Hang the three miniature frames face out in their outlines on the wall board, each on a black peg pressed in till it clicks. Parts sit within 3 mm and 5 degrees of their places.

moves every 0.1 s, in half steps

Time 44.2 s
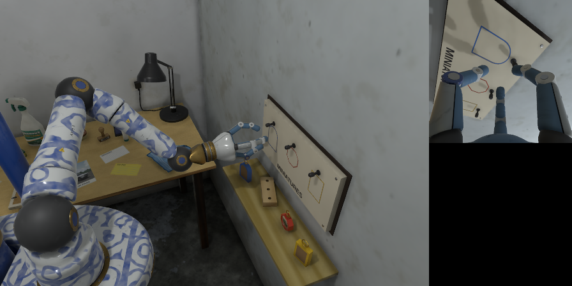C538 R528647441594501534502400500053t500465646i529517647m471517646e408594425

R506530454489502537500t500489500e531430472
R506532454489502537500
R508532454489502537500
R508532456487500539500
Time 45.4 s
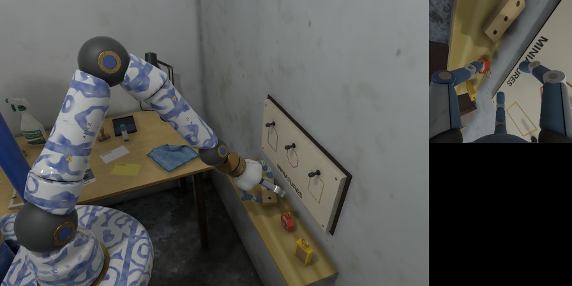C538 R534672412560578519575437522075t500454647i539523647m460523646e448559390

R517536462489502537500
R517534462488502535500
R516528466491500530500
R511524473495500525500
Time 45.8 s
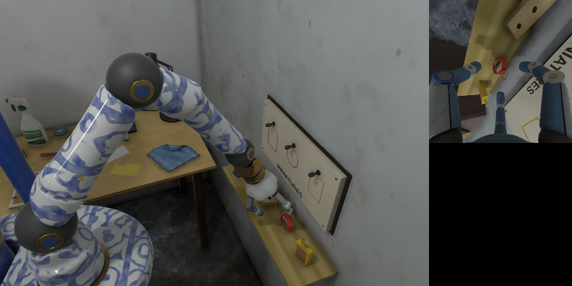C538 R538679404540591511587459526075t500454647i539523647m460523646e466561371

R507520480496500521500e544522453
R504512487499500514500e529518468
R501506494499500506500e514508485
hold
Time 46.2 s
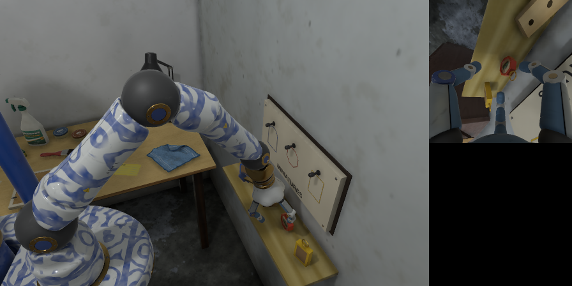C538 R539682401530595509591469527075t500454647i539523647m460523646e472565364

hold
hold
R504512501
R511524502500498500500
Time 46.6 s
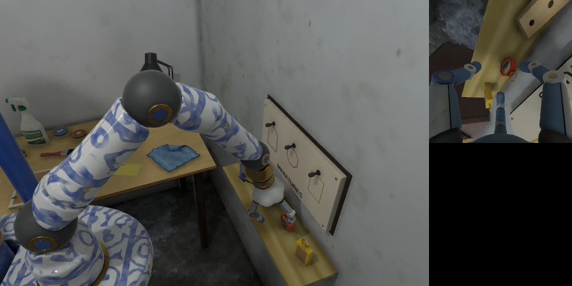C538 R539683401530595509591469527075t500454647i539523647m460523646e473565365

R517534503500496500500
R518540501500496500500
R517540503
R513536504500498500500t500503500i497499500m502499500
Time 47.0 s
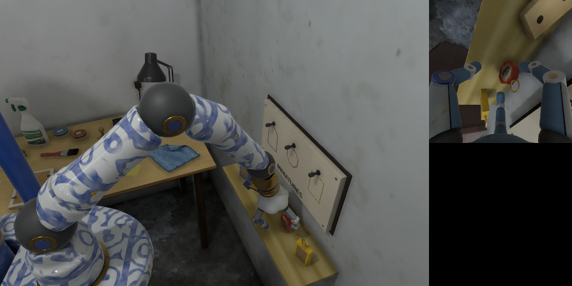C538 R543692402529595509591469529075t500454647i539523647m460523646e478572366

R509528502t500508500i493496500m507496500
R506522501t500512500i490494500m510494500
Rt500501500i498499500m502499500
R500504500t500504499i495497499m505497499
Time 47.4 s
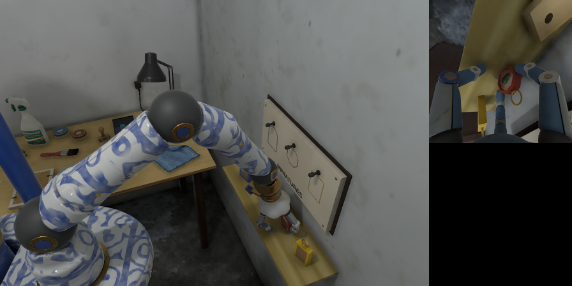C538 R544696403529595509591469529059t500463647i533519647m467519646e481576367

Ri496498499
Rt500505499i495497499m505497499
hold
Rt500501500
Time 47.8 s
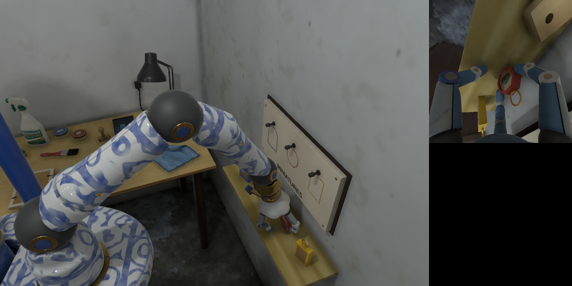C538 R544697403529595509591469529056t500466646i532518646m468518646e481576367

hold
hold
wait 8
R498486498
R496472501
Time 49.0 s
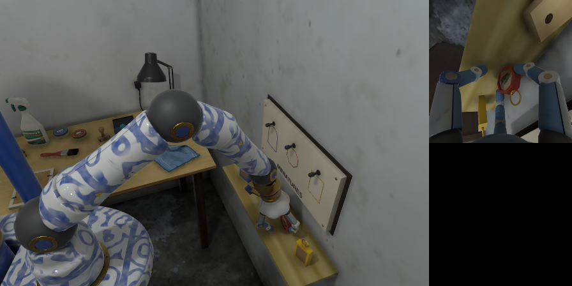C538 R544695402529595509591469529055t500466646i532517646m468517646e480575367

R493454505
R490440514
R486426525500498500500
R484416534
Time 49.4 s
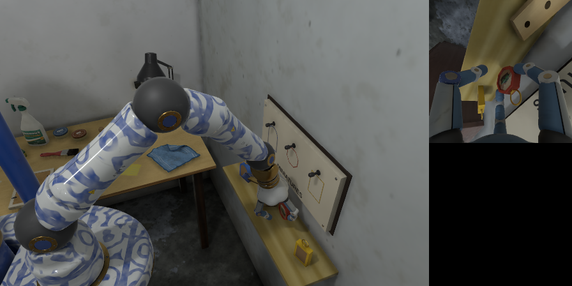C538 R542683406530595510590469530055t500466646i532517646m468517646e475567366

R484410535500498500500
R482408536
R482410534500498500500
R484414534500496500500
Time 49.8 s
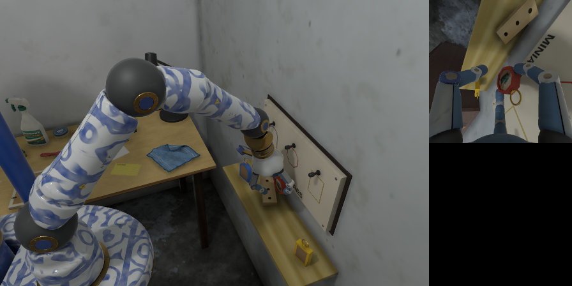C538 R538663413530595510590469531055t500466646i532517646m468517646e466559365

R487426529
R490440524
R493456518
R494472511500498502500
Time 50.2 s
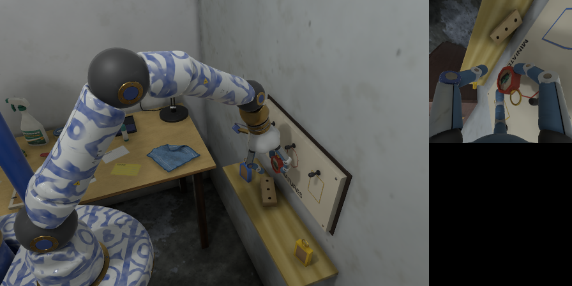C538 R535649418530595510589469532055t500466646i532517646m468517646e461555365

R497486507
R500496502500500500500
hold
R500500498
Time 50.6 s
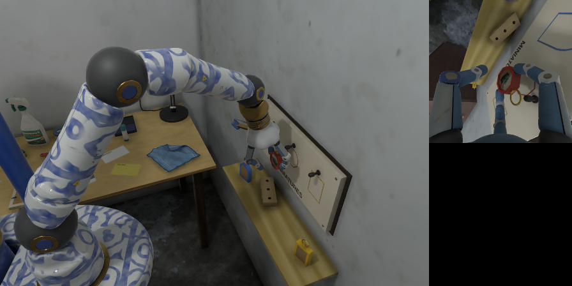C538 R535648419529595511589469533055t500466646i532517646m468517646e460555365

hold
hold
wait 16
R509498504
R518498507502500500500
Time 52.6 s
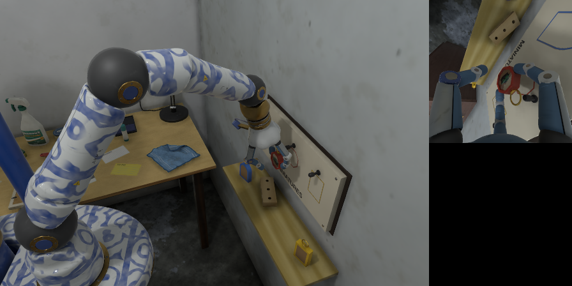C538 R536647420529595511589469533055t500466646i532517646m468517646e461555365

R522500510
R524500510
R524500510
R524500508
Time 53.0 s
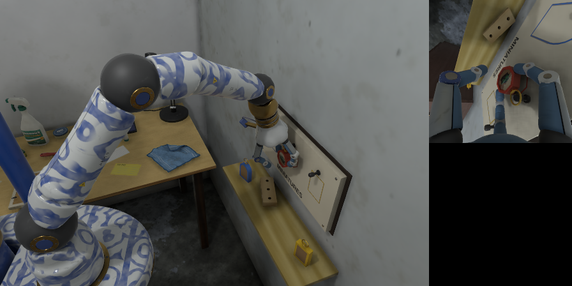C538 R541648422529595511589469533055t500466646i532517646m468517646e465558366

R522500508
R518502507
R511502504
R502502502e507506493
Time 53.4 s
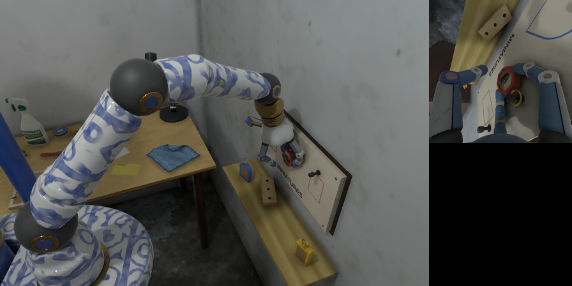C538 R545648423529595511589469533055t500466646i532516646m468517646e467561367

R498504500e505502493
R500504498e500500498
R500504500
R498502500
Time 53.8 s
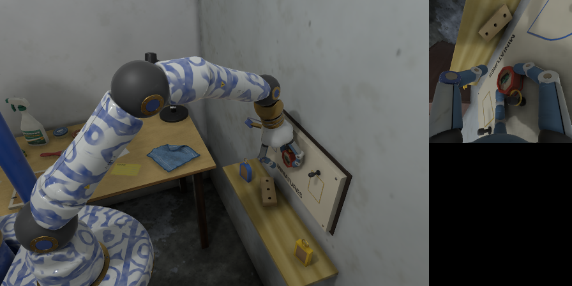C538 R545649423529595511589469533055t500466646i532516646m468517646e468561367

R498502498t500497501i499501500m501501500
Rt500492501i504504500m496504500
Rt500489501i507506501m493506501
R498502500i508506500m493505500
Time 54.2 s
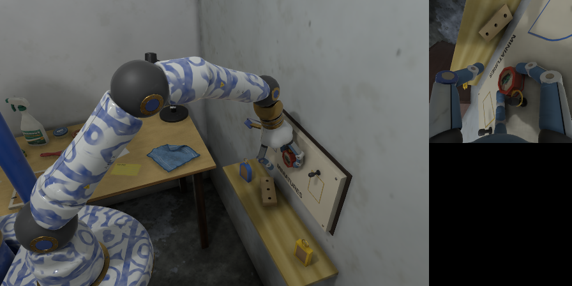C538 R544649423529595511589469533068t500457647i536520647m463521647e468561367

R498502500
R498502500
R500502498i503503500
R500502498
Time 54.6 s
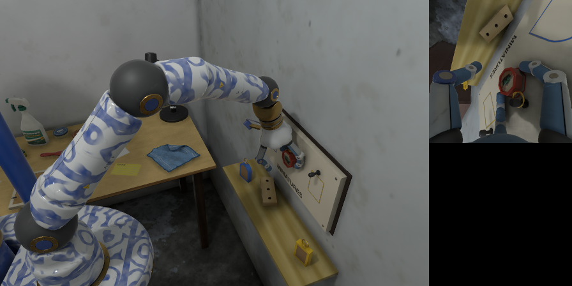C538 R544650423529595511589469533076t500454647i541523647m460523646e468561366

Ri502503500
hold
Ri501502500
Ri500502500
R498500500
R487498496
R474498493t500503500i498499500m502499501
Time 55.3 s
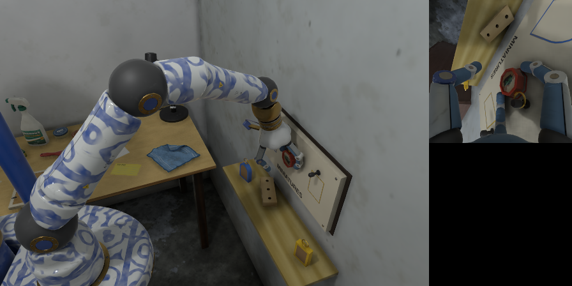C538 R543650422529595511589469533077t500454647i541525647m460523646e467560366

R458498492500504502500t500509500i493495500m507496501
R445502500499510504500t500511500i490493500m510494500
R447514522499520506500t500506500i491494500m509495500
R455528543498528509500t500504500i496497500m505497500
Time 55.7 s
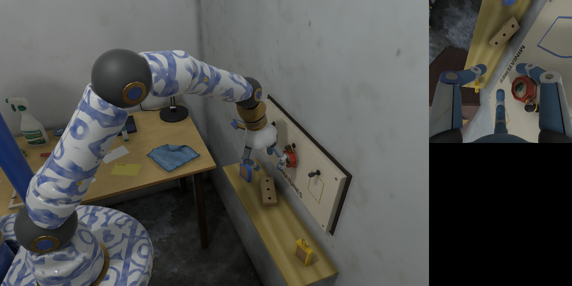C538 R532651423528596509592471525057t500464647i533519647m468518647e461556368

R464536556496532509500t500503499m502499499
R466538559496536509500t500505499i496498499m504498499
R469540563496536509500t500501500i498499500m501500500
R473542564496534509500t500499500
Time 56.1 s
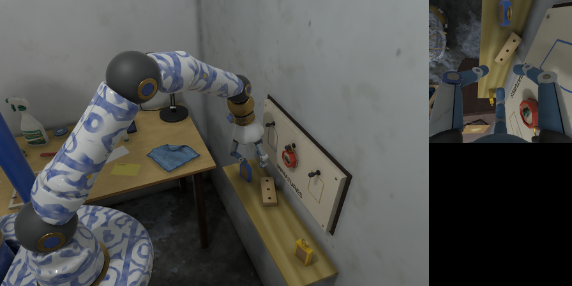C538 R524660436522598500598478501050t500468646i529517646m472517646e463563381

R477544563495534507500
R479544563497536505500t500499500
R481544564497534505500
R487542561495532505500
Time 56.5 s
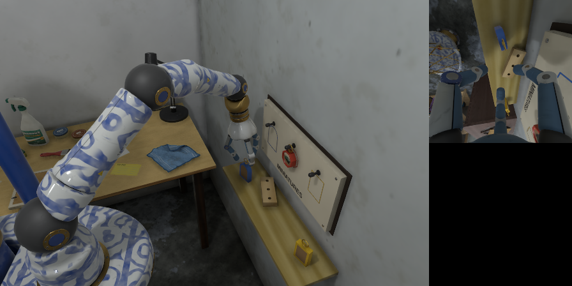C538 R519670450515598491595483475051t500466646i529517647m471517647e465577395

R492538554495528505500
R496530545496522503500
R496522533498516500500
R498514521500510500500
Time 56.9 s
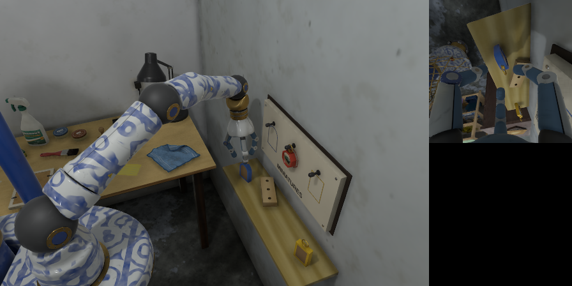C538 R518677460510598486590485459051t500466646i529517647m471517647e466592405

R499506508500504500500
R500502502
hold
hold
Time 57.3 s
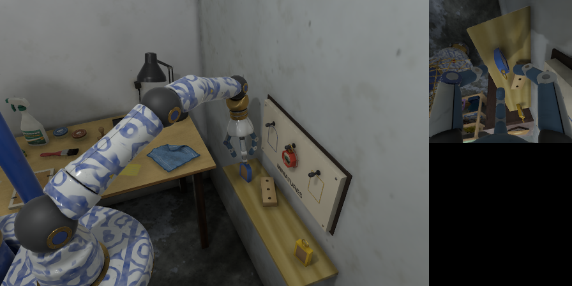C538 R518678461510598485589485457051t500466646i529517647m471517647e466595406

R502510498
R501524494500502500500
R502536491
R504542491t500502500i498499500m502498500
